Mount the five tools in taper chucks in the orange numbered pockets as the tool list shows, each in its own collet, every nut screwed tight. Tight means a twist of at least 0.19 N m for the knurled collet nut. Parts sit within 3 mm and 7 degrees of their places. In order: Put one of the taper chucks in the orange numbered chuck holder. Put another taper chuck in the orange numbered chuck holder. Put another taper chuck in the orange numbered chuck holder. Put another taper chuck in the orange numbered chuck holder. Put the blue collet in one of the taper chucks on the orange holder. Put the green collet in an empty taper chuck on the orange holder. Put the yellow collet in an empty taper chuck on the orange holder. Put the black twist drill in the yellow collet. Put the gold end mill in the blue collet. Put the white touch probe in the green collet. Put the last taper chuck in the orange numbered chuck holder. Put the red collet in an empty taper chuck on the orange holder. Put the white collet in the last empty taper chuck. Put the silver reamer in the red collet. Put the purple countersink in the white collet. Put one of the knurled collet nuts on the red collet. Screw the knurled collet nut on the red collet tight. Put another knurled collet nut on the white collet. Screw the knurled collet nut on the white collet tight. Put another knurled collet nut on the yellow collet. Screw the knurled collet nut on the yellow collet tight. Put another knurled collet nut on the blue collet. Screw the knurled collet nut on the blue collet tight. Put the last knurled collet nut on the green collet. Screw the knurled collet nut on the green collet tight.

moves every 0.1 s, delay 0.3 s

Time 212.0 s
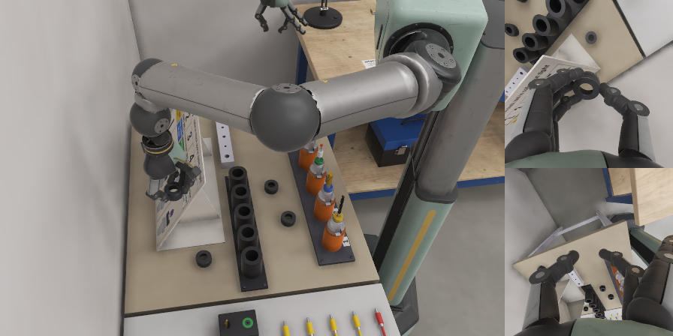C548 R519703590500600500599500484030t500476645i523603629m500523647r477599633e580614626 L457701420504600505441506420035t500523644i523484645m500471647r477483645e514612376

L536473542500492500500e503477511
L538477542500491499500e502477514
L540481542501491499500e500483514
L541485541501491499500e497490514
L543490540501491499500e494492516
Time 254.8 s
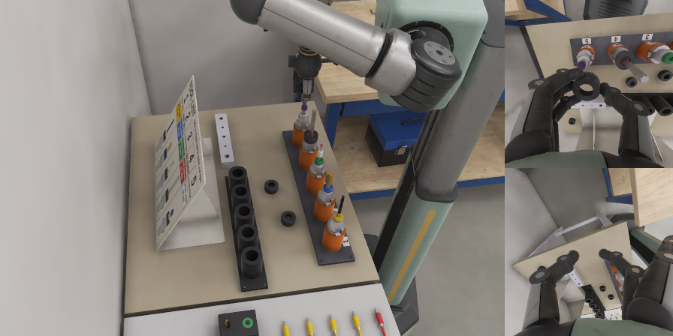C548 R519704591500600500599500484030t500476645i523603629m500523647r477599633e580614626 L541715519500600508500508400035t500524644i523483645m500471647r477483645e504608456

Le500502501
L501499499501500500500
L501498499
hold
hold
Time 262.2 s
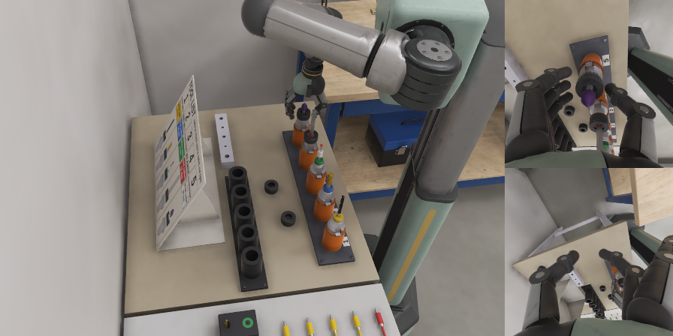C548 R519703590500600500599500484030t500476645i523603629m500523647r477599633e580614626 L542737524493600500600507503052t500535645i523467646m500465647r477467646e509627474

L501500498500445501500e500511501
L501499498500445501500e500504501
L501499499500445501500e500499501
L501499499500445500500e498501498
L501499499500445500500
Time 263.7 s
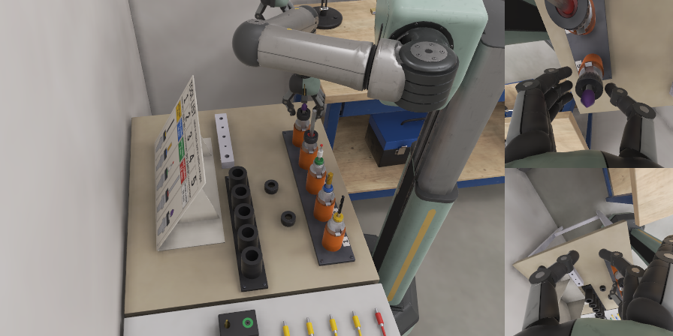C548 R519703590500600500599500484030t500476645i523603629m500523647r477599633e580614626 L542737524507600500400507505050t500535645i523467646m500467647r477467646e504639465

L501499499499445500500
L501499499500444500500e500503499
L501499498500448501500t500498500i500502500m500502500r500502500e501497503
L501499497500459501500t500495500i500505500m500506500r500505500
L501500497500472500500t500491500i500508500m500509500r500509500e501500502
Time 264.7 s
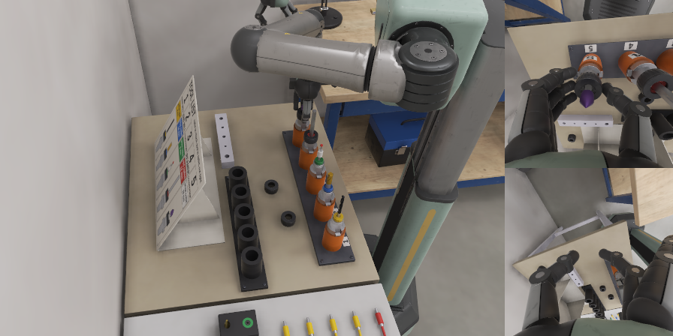C548 R519704590500600500599500484030t500476645i523603629m500523647r477599633e580614626 L543737523500600507500507400037t500528645i523475646m500473647r477476647e503640462

L500500498500514500500t500480492i500507498m500514496r500507497
L500500498500528500500t500479492i500509498m500517495r500509497e499490500
L500500499500541500500m500520495
L500499500500550499500m500522494r500506499
L500499500500554499500e502484506
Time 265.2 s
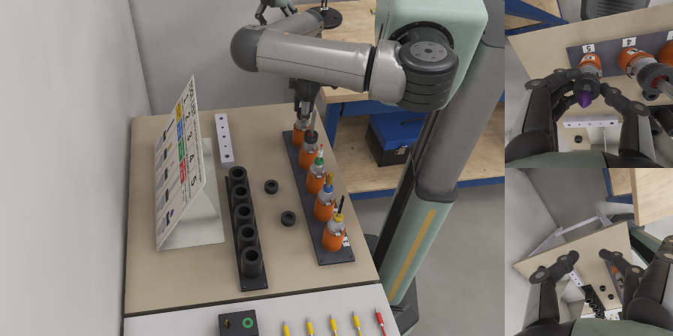C548 R519703590500600500599500484030t500476645i523603629m500523647r477599633e580614626 L542737523501600507485507401035t500524644i523481645m500471647r477481645e503640462

L500499500501556500500
L500499501501555500500
L501499501500555500500e507481514
L501499501500555500500
L501499501500555500500e508490514
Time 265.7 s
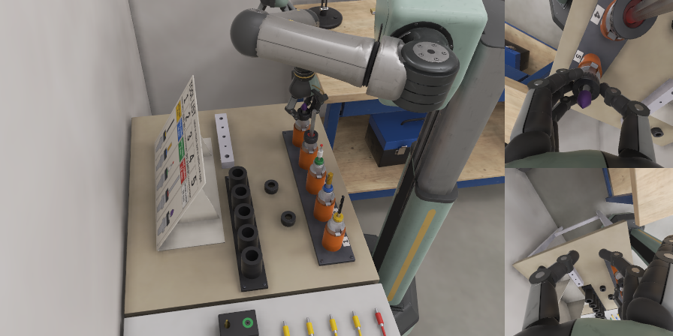C548 R519704590500600500599500484030t500476645i523603629m500523647r477599633e580614626 L542737523506600504410507456035t500523644i523483644m500471647r477483645e503632464

L502499500500555500500e506499511
L502499500500554500500e505502510
L502499500500554500500e505506509
L502499500501556500500e503508506
L503499499501556500500e503503506
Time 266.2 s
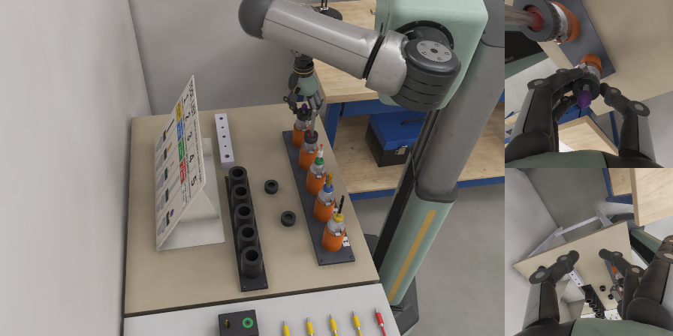C548 R519704590500600500599500484030t500476645i523603629m500523647r477599633e580614626 L542737524506600496417507556035t500523644i523483644m500471647r477483645e507626471

L502499499500554500500e504502507
L502499498500555500500
L502499498500555500500e502500504
L502499498500554500500e502503503
L502499498501555499500e499502499
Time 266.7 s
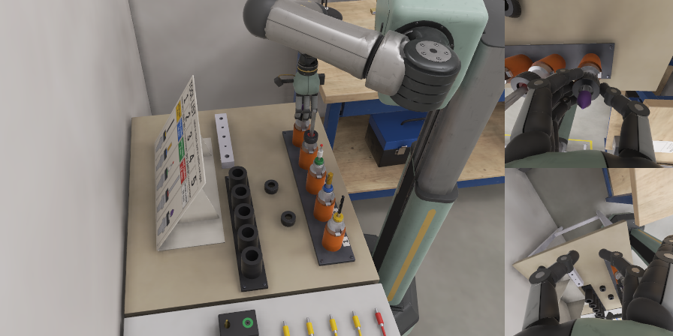C548 R519704590500600500599500484030t500476645i523603629m500523647r477599633e580614626 L543738525500600493507507600035t500523644i523483644m500471647r477483645e510628475

L501499497501555500500e498504497
L501499497500555500500e497504496
L501499497500555500500e495506493
L500499497500552499500t500487496i500502499m500515496r500503499
L500499498500540499500t500496499i500501500m500505499r500501500
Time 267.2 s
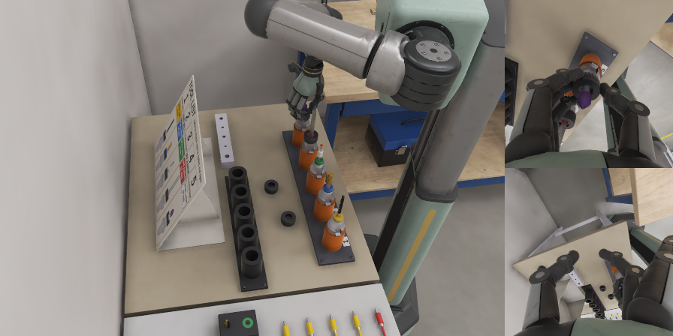C548 R519703590500600500599500484030t500476645i523603629m500523647r477599633e580614626 L543738524493600497590507544035t500523644i523483644m500471647r477483645e510628476

L500499498500527500500t500501500i500499500m500499500r500499500
L501499499501514500500
Lt500500499i500498500m500499500r500498500
Li500498500m500499500r500498500
Lt500502500i500496500m500496500r500496500
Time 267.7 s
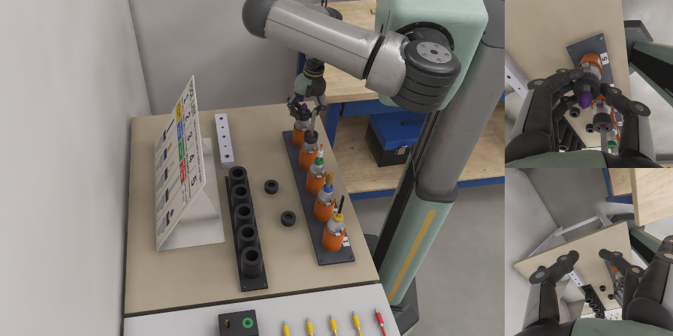C548 R519703590500600500599500484030t500476645i523603629m500523647r477599633e580614626 L543737523493600502596507471038t500526644i523483644m500470647r477483645e509627474

Lt500507500i500489501m500494500r500488501
L500499499500495500500t500510501i500488502m500494500r500483501
L498499499500483500500i500489502m500497500r500487501
L498499499500470500500t500505501m500500499r500494501
L499499499499456500500t500501500m500502499
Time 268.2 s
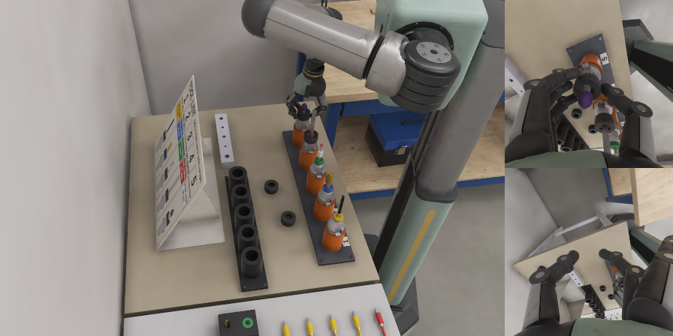C548 R519703590500600500599500484030t500476645i523603629m500523647r477599633e580614626 L543737524493600502596507473048t500531644i523474645m500465647r477472646e509627473

L500499499499448501500i500498500
L501499499500445501500m500502500r500501500
L501499499500444501500e500507499
L501499498500445501500
L501499499500444501500e500502500
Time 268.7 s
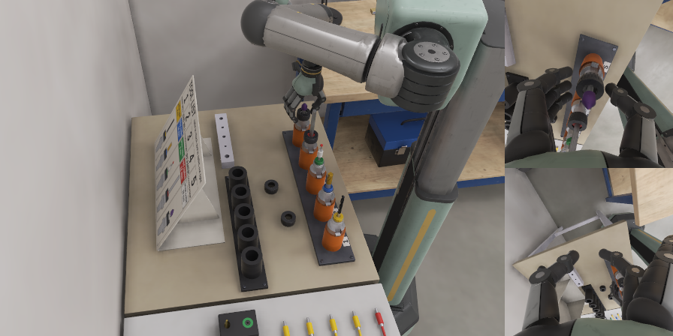C548 R519703590500600500599500484030t500476645i523603629m500523647r477599633e580614626 L542737524494600496590507543052t500535645i523467647m500466646r477466647e509632473

L501500499500444500500e499500499
L500499499500444500500e497503496
L502499498500444500500e496503493
L501499498500444501500
L501500498500444501500e496502493
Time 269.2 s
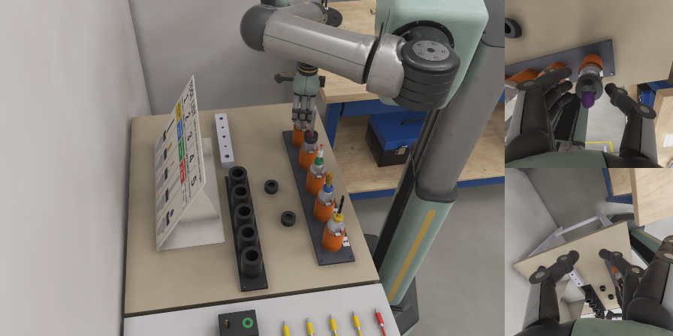C548 R519704590500600500599500484030t500476645i523603629m500523647r477599633e580614626 L542737524501600493496507600050t500535645i523467647m500467646r477466647e508635472

L501500498500445500500
L501499498500444500500e494510487
L501500499500444500500e496504492
L501499499499444501500
L502499499499444501500e497509492
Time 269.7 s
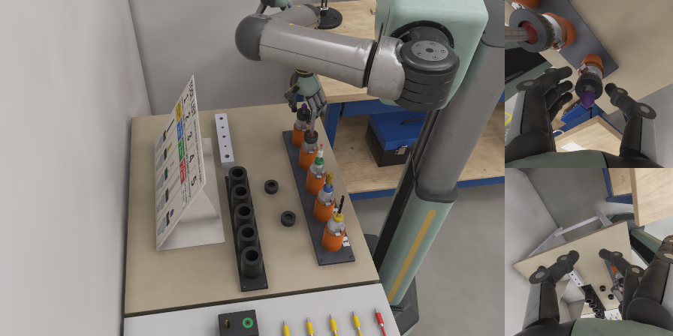C548 R519703590500600500599500484030t500476645i523603629m500523647r477599633e580614626 L542737523506600497416507554050t500535645i523467647m500467646r477466647e505637468

L502500498500445500500e497500494
L500499499500444500500
L501499499500445500500e498509493
L501500499500445501500e500499500
L501500499500445501500
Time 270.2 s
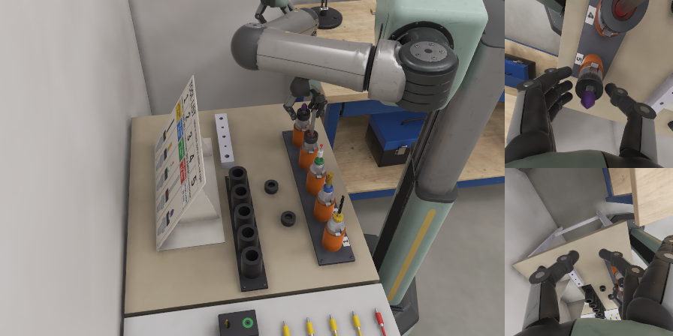C548 R519703590500600500599500484030t500476645i523603629m500523647r477599633e580614626 L543737524506600504418507444050t500535645i523467647m500467646r477466647e503640462

L502499499500448500500t500498500i500503500m500502500r500503500e501504501
L502499497500460500500t500494500i500506500m500506500r500506500e500495502
L501499496500475501500t500491500i500509500m500509500r500509500
L501499498500489500500t500488500i500511500m500511500r500511500
L501499499500497500500t500489500i500511500m500499500r500511500
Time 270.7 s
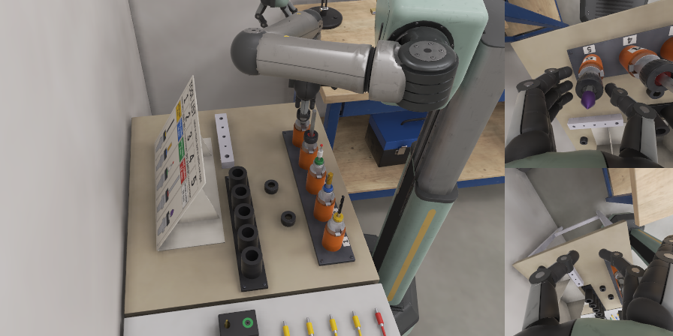C548 R519703590500600500599500484030t500476645i523603629m500523647r477599633e580614626 L543737524501600507492507401049t500534645i523468647m500468646r477468647e503642462

Lt500498499i500500499m500502499r500500499
Lt500490497i500501499m500507498r500501499
L500500499500505500500t500483493i500504497m500514496r500504497
L500500498500517500500t500481493i500507498m500514497r500507498e499494499
L499500498501531500500t500480492i500509498m500517496r500509498
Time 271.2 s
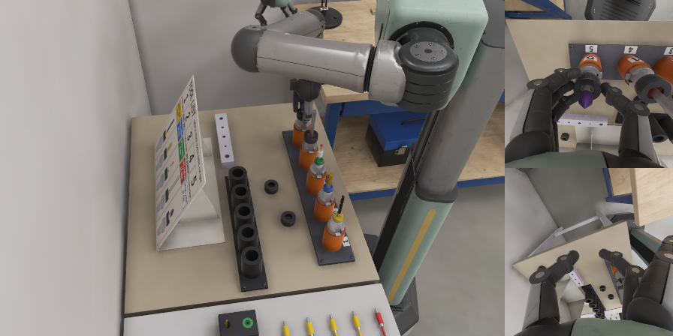C548 R519703590500600500599500484030t500476645i523603629m500523647r477599633e580614626 L543737523499600507508507401039t500527645i523478646m500470647r477478646e503641462

L499500499501544500500m500519496e499486500
L499500500500552500500t500480493m500520495
L499500500500556500500i500503499r500507498
L499499501500557499500e504482509
L499500501500557499500
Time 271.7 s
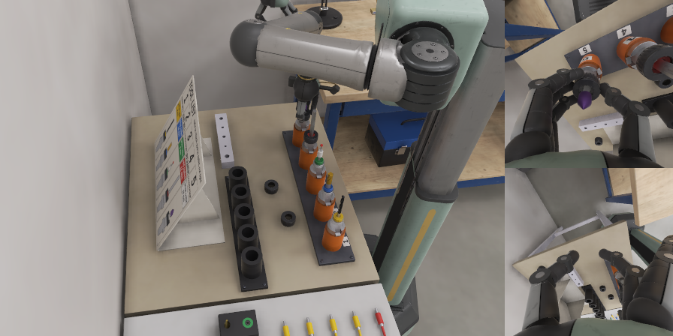C548 R519703590500600500599500484030t500476645i523603629m500523647r477599633e580614626 L542737523503600506447507415036t500524644i523484644m500471647r477481645e503635463

L500500501500556500500
L501499501500555500500
L501500501500555500500e508490514
L501500501501556500500e505502509
L502499501501556499500e505506508
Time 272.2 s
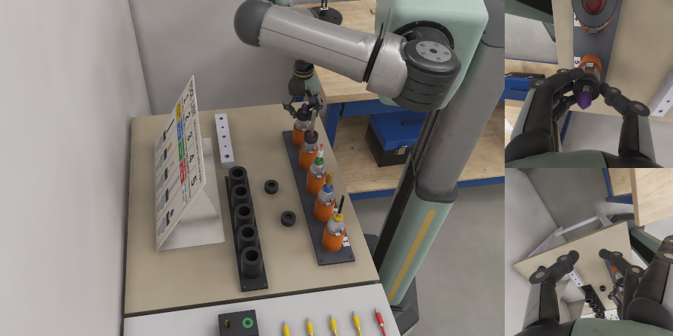C548 R519704590500600500599500484030t500476645i523603629m500523647r477599633e580614626 L542738523507600499400507506036t500524644i523484644m500471647r477481645e506626469

L502499501500556499500e505506509
L503500500500556500500e506507510
L503500500501556500500e505505508
L503499499501556500500e505502507
L503500498500556500500e503501506
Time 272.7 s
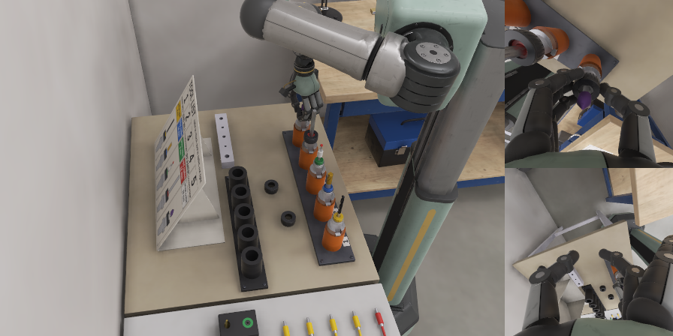C548 R519703590500600500599500485030t500476645i523603629m500523647r477599633e580615626 L542738524504600494448508585036t500524644i523484644m500470647r477481645e508627473

L503500498500556500500e505498507
L503499497500556500500e502500503
L502500497500556500500e498502499
L502500497500555499500e496504496
L502500496500555499500e495505494
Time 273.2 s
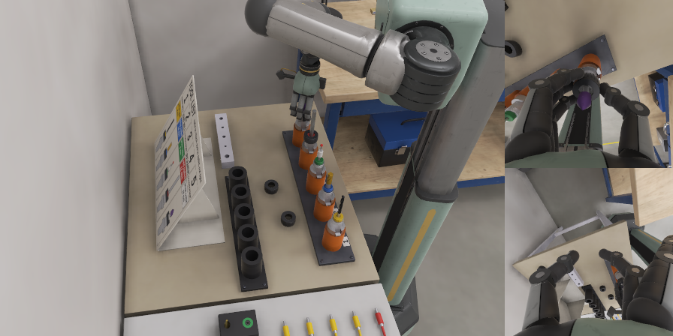C548 R519704590500600500599500484030t500476645i523603629m500523647r477599633e580614626 L543738525496600494558507581036t500524644i523484644m500470647r477481645e511628477

L501500496500556500500e496504494
L500500496500552500500t500488497i500502500m500513498r500505499
L500499497500539500500t500498500i500501500m500502500r500501500
L500500497500525500500t500501500i500499500m500499500r500499500
L500500498500512499500
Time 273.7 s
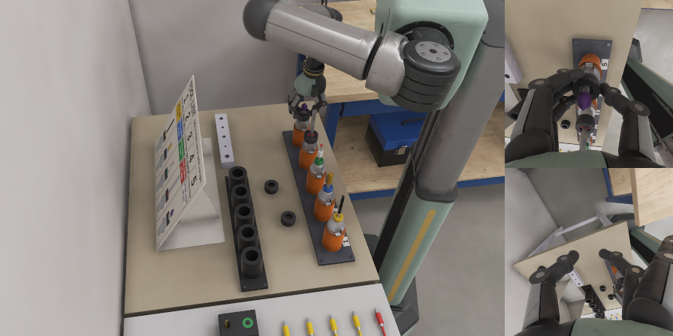C548 R519704590500600500599500484030t500476645i523603629m500523647r477599633e580614626 L544738524493600500600507501036t500524644i523484644m500470647r477481645e509629475

Li500498500m500499500r500499500
Lt500500499m500499500r500498500
Lt500503499i500495500m500496500r500495500
Lt500508500i500485501m500493500r500489501
L500499499501494501500t500510501i500484502m500494500r500489501
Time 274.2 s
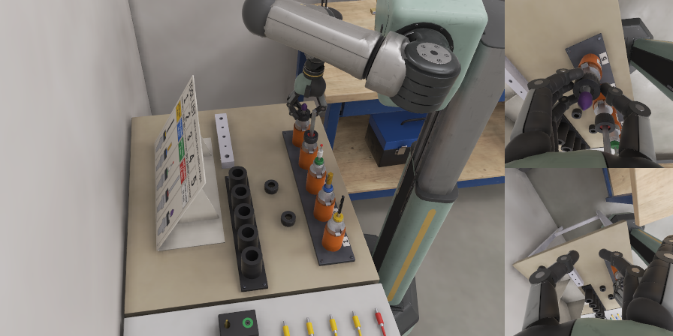C548 R519703590500600500599500484030t500476645i523603629m500523647r477599633e580615626 L543738524494600502595506469041t500527644i523483644m500469647r477480645e509626474

L498498500501483501500t500507501i500488502m500497500
L498498500500470500500i500495501m500501499r500495500
L499499499500457500500t500501500
L501499499500450500500m500503500
L501499499500448500500
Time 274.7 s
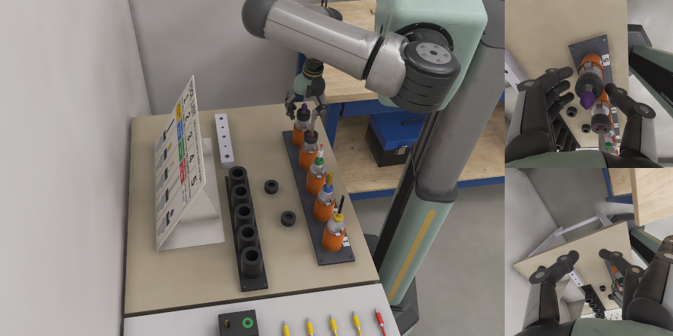C548 R519703590500600500599500484030t500476645i523603629m500523647r477599633e580615626 L542737524493600500600507495054t500535645i523467647m500463647r477468646e509628474

L501500499500448501500
L501500498499447501500m500501500e501506501
L501499499500447501500e500502499
L501499499500448501500e500499500
L501500499500448500500e498499496
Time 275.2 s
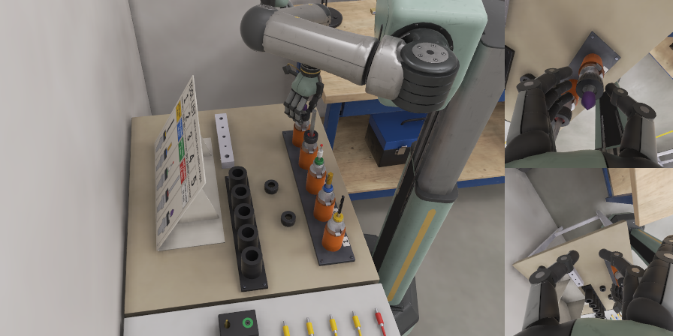C548 R519703590500600500599500484030t500476645i523603629m500523647r477599633e580615626 L542738524496600495568507573052t500535645i523467647m500466647r477467646e508635473

L501499499500448500500e497504496
L501499498500447500500e496503494
L500499498500448501500
L500499498500448501500e496504493
L502500499500448500500e496502492
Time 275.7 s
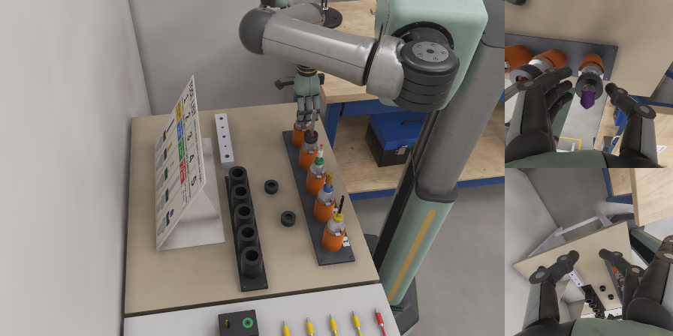C548 R519704590500600500599500484030t500476645i523603629m500523647r477599633e580614626 L543737524502600493475507596052t500535645i523467647m500466647r477467646e507636471

L501500499500447500500
L501500498500447500500e496507492
L501499498500447500500e496501492
L501499499500447500500
L502499499500448500500e498505495
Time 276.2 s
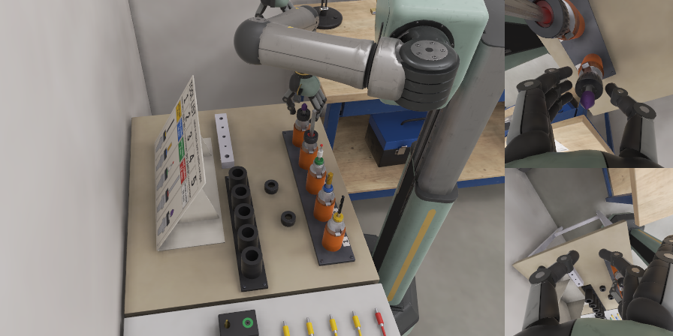C548 R519704590500600500599500484030t500476645i523603629m500523647r477599633e580614626 L542738523507600499402507521052t500535645i523467647m500466647r477467646e504639465

L501499498499448501500e499500498
L501499499499448501500
L501500499500448500500e499503497
L501500499501447500500e500499500
L501499499500448501500e502500504
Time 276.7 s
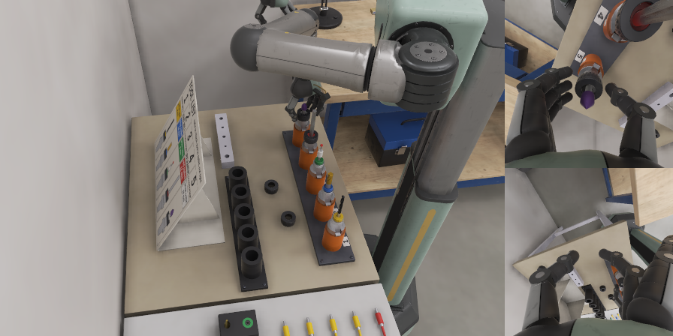C548 R519703590500600500599500484030t500476645i523603629m500523647r477599633e580614626 L543737524505600505430507429052t500535645i523467647m500466647r477467646e503641462

L502499498500453501500t500497500i500503500m500503500r500503500e502495506
L502499498500464500500t500493500i500507500m500507500r500506500
L501500497500478500500t500490500i500510500m500510500r500509500
L501499498500490500500t500488500i500511500m500512500r500511500
L501499498t500488500i500510500m500508500r500511500
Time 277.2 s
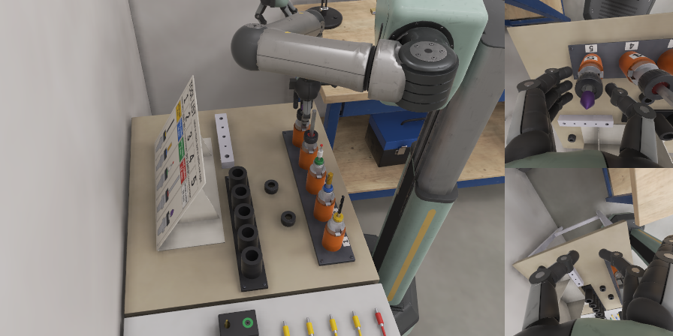C548 R519704590500600500599500484030t500476645i523603629m500523647r477599633e580614626 L543737524499600507511507401048t500534645i523469647m500468647r477469646e503640463

Lt500494498i500501499m500504498r500501499
Lt500487495i500502498m500509497r500502499
L500500499500506500500t500480491i500505497m500514495r500504497
L500500498500517500500t500481492m500515496r500505498
L500500498501530500500t500480492i500508498m500519495r500507498e499491499
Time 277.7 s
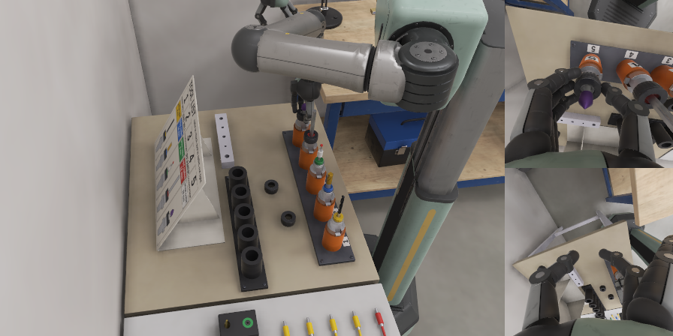C548 R519703590500600500599500485030t500476645i523603629m500523647r477599633e580614626 L543738523499600507520507402038t500526645i523479646m500471647r477478646e503641463

L499500499501542500500t500481493m500522494
L499499499500550500500r500506499
Re499501500 L499499500500552500500i500504499e501484505
L500499500500552499500
L500499500500552499500
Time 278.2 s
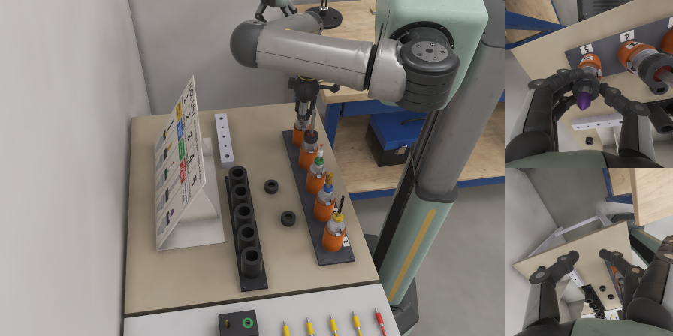C548 R519703590500600500599500484030t500476645i523603629m500523647r477599633e580614626 L542738523502600507467507406036t500524644i523484644m500470647r477481644e503637462

L500499501500553500500e507481514
L500499501500553500500
L501499501500552500500
L501499501501552500500e506496510
L501499500501552500500e503508505
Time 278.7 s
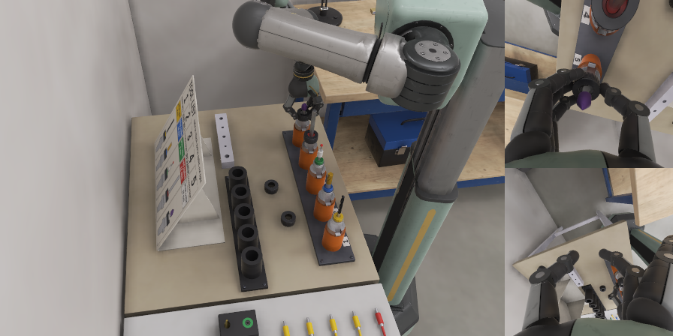C548 R519703590500600500599500484030t500476645i523603629m500523647r477599633e580614626 L542738523507600502403507477036t500524644i523484644m500471647r477482645e504628466

L502499500500552500500e502509506
L502499500500553500500e505507509
L502499500500552500500e505505509
L503499499500552500500e505500509
L503499499501553500500e505498508
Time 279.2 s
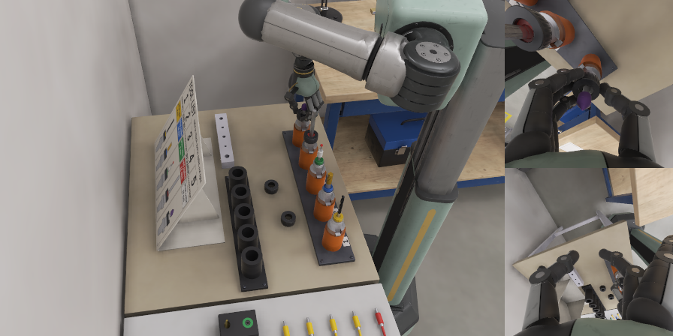C548 R519703590500600500599500485030t500476645i523603629m500523647r477599633e580615626 L542738524506600495428507569036t500524644i523484644m500471647r477482645e507627471

L502499499501548500500
L502499498500535500500e504501505
L502499498500524500500e500509500
L501499498500517500500
L501499498500513500500
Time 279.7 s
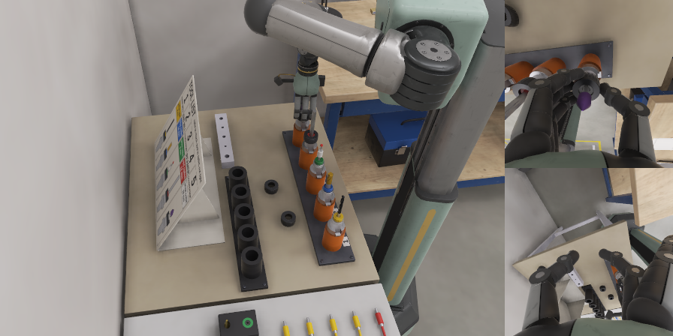C548 R519704590500600500599500484030t500476645i523603629m500523647r477599633e580614626 L542738525499600493512507599036t500524644i523484644m500471647r477482645e510627476

L501499498500512500500
L501499498500510500500
L500499499501507500500
L500499499501505500500
L500499498500505500500
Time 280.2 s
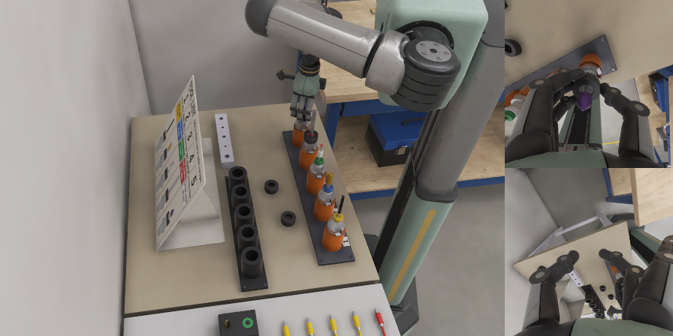C548 R519704590500600500599500484030t500476645i523603629m500523647r477599633e580614626 L543738524497600493541508591035t500524644i523484644m500471647r477483645e511627477

L500499499500505500500
L500499499500504500500
L500499499500504500500
L500499499500505501500
L500499499500505501500e498503499
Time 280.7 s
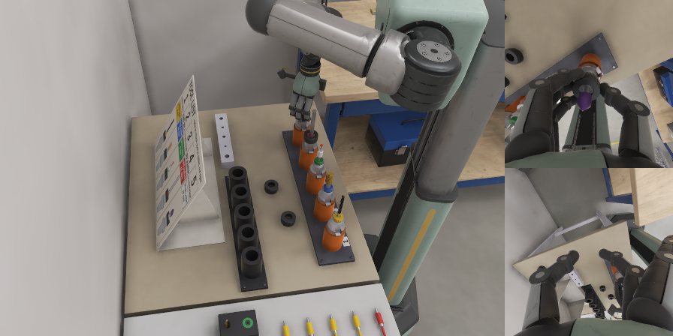C548 R519703590500600500599500484030t500476645i523603629m500523647r477599633e580614626 L543738525497600494548507588035t500524644i523484644m500471647r477484645e511627477

L500499499500504500500
L500499499500504500500e498506498
L500499499500505500500e498506498
L500499499500505500500e499504499
L500499499500505500500
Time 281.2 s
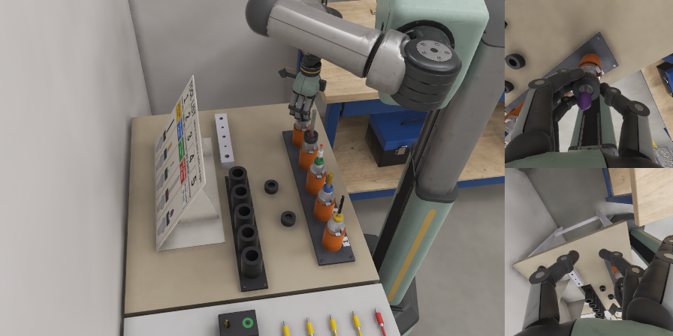C548 R519703590500600500599500484030t500476645i523603629m500523647r477599633e580614626 L543738524496600494554507584035t500524644i523484644m500471647r477484644e511628477

L500499499500505500500
L500499499500505500500
L500499499500505500500
L500499499501505500500
L500499499501505500500
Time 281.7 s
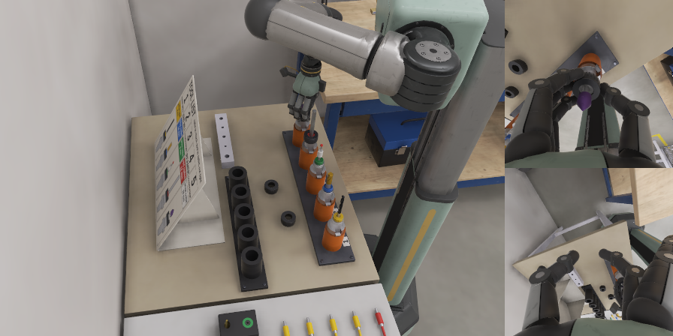C548 R519703590500600500599500484030t500476645i523603629m500523647r477599633e580614626 L543738524496600494560507580035t500523644i523484644m500471647r477484644e510629476

L500499499500505501500
L500499499500505501500t500482494m500522494r500501500
L500499499500505500500
L500499499500505500500
L501499499500500500500
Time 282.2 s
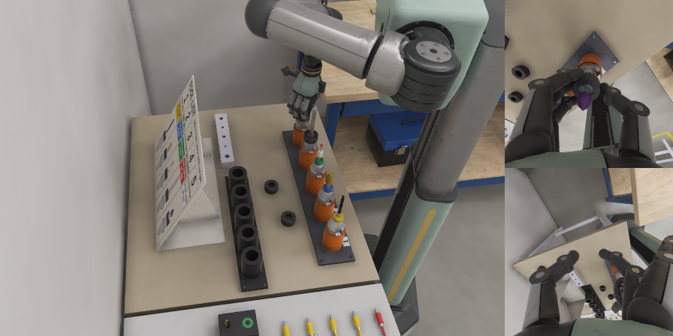C548 R519703590500600500599500484030t500476645i523603629m500523647r477599633e580614626 L543738524495600494566507575035t500523644i523484644m500471647r477485644e510629476

hold
hold
hold
hold
L501499499500502500500
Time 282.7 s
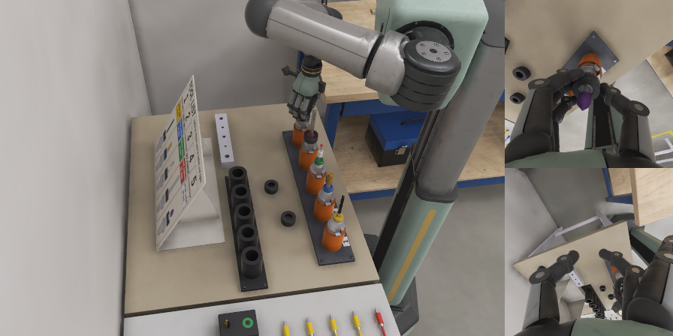C548 R519703590500600500599500484030t500476645i523603629m500523647r477599633e580614626 L543738524496600494567507574035t500523644i523484645m500471647r477484645e511628476

L501499498500504500500
L501500498500505500500
L501500498500505500500
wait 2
L500499499t500487496m500517495
Lt500495499i500502500m500506499
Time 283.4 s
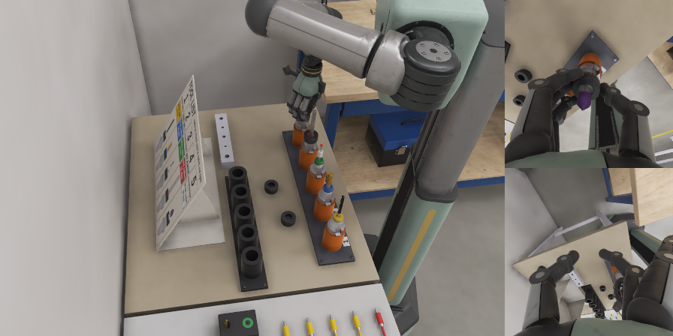C548 R519703590500600500599500484030t500476645i523603629m500523647r477599633e580614626 L543738524495600495571507570035t500523644i523483645m500471647r477485645e511628477

Lt500501500i500499500m500499500r500499500
hold
L501499499i500499500m500499500r500498500
Lt500500499i500499500m500499500r500498500
Lt500502500i500496500m500497500r500496500
L501497499t500507500i500489501m500494500r500489501
L501487499t500513500i500483501m500492499r500481501
L501475499t500511500i500486501r500480501
L501462498t500507501m500497500r500489501
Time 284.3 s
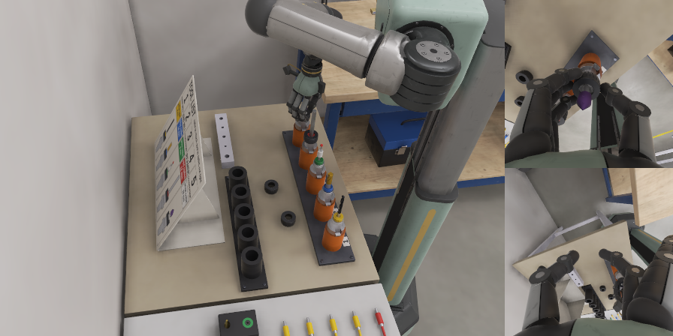C548 R519704590500600500599500484030t500476645i523603629m500523647r477599633e580614626 L543738524495600495572507569040t500526644i523481645m500468647r477482645e511628477

L501454498m500500499
L501452499m500502500r500501500e503464493
L501456499500500500500m500503500r500501500e507459494
L501465499
L501478499500500500500
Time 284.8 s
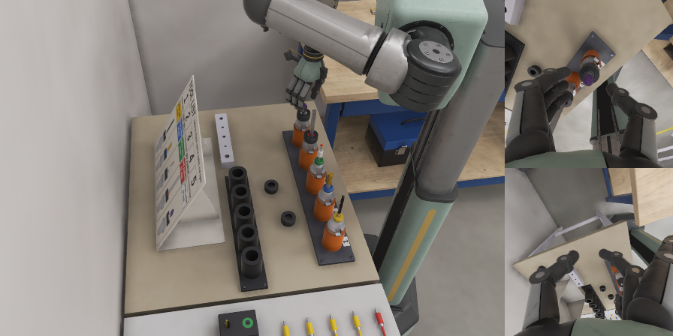C548 R519703590500600500599500484030t500476645i523603629m500523647r477599633e580614626 L543722524495600495572507569059t500537645i523465646m500461647r477463646e510618473

L500488499
hold
hold
hold
hold
